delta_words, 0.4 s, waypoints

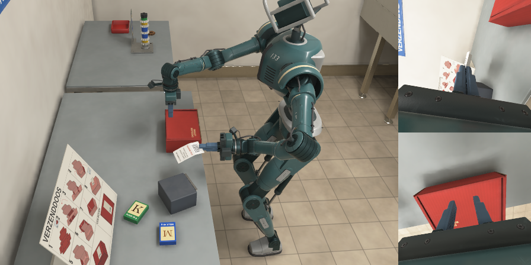R -83 1054 1507, 1 100 1, -9 -1 100, 36. L 58 1054 1265, -100 5 -2, 5 100 0, 0. Base. Camera 1985, 3 61 79, 100 -4 0

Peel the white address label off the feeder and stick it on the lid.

R right 0 L left 13 down 1 away 113 cw 7 open 5 B500500500
